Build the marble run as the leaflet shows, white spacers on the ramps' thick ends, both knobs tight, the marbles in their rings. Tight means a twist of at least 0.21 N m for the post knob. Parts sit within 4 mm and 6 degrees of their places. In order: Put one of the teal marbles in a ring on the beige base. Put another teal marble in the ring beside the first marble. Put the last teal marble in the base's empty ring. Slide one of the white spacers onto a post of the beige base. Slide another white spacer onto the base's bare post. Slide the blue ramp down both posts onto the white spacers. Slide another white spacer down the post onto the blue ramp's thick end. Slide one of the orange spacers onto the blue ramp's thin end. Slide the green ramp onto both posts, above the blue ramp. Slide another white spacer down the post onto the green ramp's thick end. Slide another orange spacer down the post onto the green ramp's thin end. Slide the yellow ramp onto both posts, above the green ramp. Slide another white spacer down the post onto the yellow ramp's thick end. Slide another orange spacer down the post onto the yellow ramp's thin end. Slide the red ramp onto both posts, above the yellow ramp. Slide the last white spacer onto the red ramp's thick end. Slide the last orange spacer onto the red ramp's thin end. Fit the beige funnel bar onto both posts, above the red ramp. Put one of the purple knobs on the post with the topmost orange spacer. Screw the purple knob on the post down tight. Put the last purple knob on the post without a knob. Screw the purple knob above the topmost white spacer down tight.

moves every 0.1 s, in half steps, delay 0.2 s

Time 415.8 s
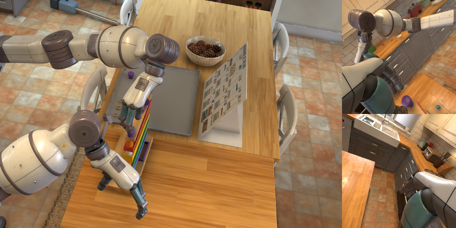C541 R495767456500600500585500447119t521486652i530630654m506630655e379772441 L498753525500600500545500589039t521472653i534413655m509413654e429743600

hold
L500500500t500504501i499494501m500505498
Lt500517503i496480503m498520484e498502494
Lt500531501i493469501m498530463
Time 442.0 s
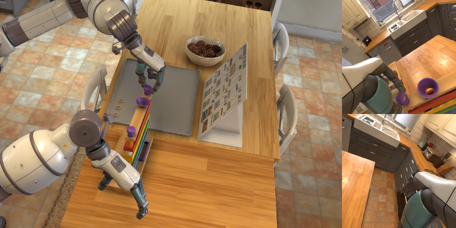C541 R495767456500600500585500447119t521486652i530630654m506630655e379772441 L510761582500600500401500512003t508458653i538425656m509444587e436739687

Lt495503500i503501499
Lt496505500
Lt500507501i498497500
Lt509509500i491493500
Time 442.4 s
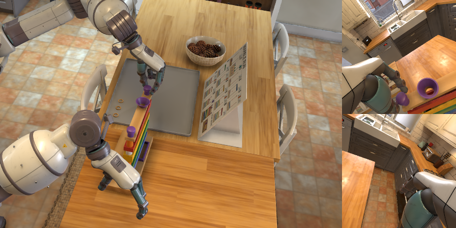C541 R495767456500600500585500447119t521486652i530630654m506630655e379772441 L510762582500600500401500512003t503458653i543426655m509444587e436739687

Lt516510500i485492500
Lt516507500i485494500
Lt510502500i491500500
Lt504495499i496506499
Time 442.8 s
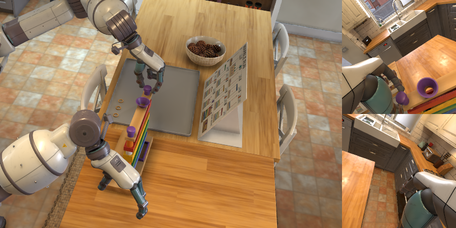C541 R495767456500600500585500447119t521486652i530630654m506630655e379772441 L510762582500600500401500512017t518469654i528418655m509444587e436739687

Lt502491499i500509499
Lt500492499i501508499
Lt499493499
Lt497493499i502507498
